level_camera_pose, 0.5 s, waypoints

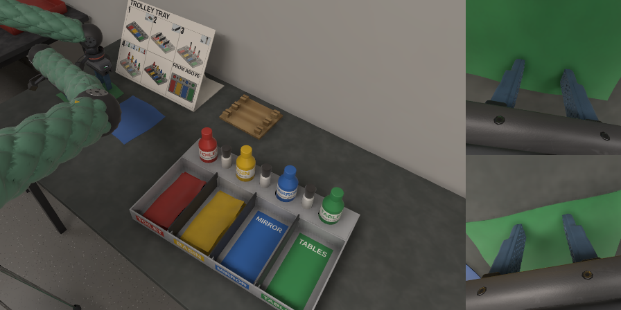R -605 906 1087, 12 98 13, -74 0 67, 46. L -508 908 1189, 0 100 0, -74 0 67, 45. Base. Camera 922, 0 75 67, 100 0 0
R349727522512598513426500567046 L373727547500600500426500567045 B500500500

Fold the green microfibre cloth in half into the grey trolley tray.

R349727522512598513426500568045
